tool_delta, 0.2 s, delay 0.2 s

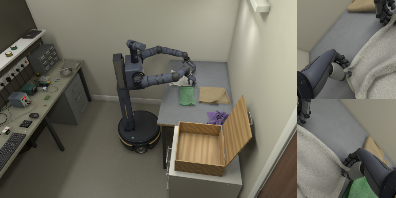R 367 1498 1884, -7 100 0, 100 7 3, 16, tips 15 28 125, 21 61 126, 4 58 126, -12 62 121, -27 61 109. L 396 1498 2106, -6 100 3, -92 -7 38, 15, tips 15 -29 125, 21 -58 126, 4 -59 125, -12 -60 121, -27 -61 109. Base. Camera 1517, -4 67 74, 100 7 0

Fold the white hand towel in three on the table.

R500501502500500500484t500504499i500491500m500491499r500493500l500493500 L500499501500500500485t500496499i500509499m500508500r500508500l500508500 B500500500
